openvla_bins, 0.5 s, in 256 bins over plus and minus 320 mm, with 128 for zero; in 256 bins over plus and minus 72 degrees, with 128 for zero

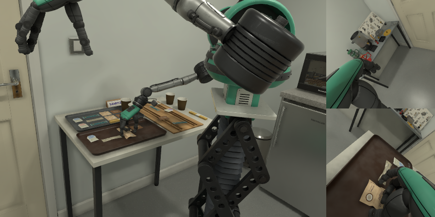R -174 119 1219, -7 94 34, -79 15 -59, 36, tips 16 12 125, 21 86 125, 5 40 110, -10 40 66, -21 39 60. L -217 -125 500, -7 93 35, 99 2 16, 96, tips 15 12 123, 21 -106 124, 4 -106 125, -13 -107 122, -28 -104 102. Base. Camera 576, 7 -93 -35

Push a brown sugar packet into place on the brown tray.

128 127 128 128 128 128 111 128 127 128 128 128 128 128 128 128 128 128 128 128 128 128 128 128 128 128 128 128 255 128 128 128 128 128 128 128 128 128 128 128 128 128 128 128 128 128 128
